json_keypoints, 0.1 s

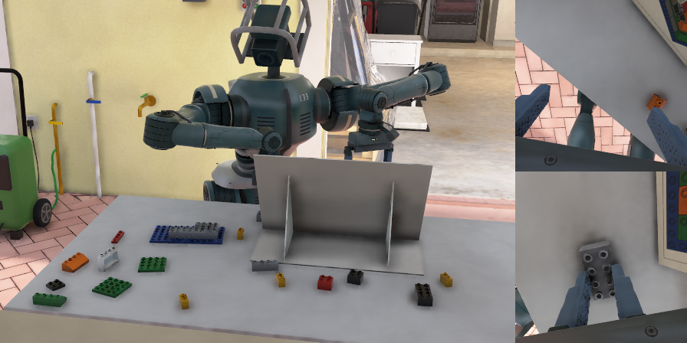R 296 -122 31, 0 0 -100, 89 -46 0, 25. L 389 138 140, -1 -1 -100, 0 -100 1, 110. Base. Camera 1867 -756 737, -88 34 -33, 36 93 1
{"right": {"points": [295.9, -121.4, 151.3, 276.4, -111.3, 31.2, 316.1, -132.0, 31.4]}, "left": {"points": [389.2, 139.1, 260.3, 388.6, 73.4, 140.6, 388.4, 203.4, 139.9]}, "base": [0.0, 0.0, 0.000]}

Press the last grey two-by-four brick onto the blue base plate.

{"right": {"points": [295.6, -122.5, 157.8, 287.1, -118.1, 37.7, 304.9, -127.4, 37.8]}, "left": {"points": [389.1, 139.0, 260.0, 388.6, 73.3, 140.4, 388.4, 203.3, 139.7]}, "base": [-0.1, 0.0, 0.000]}
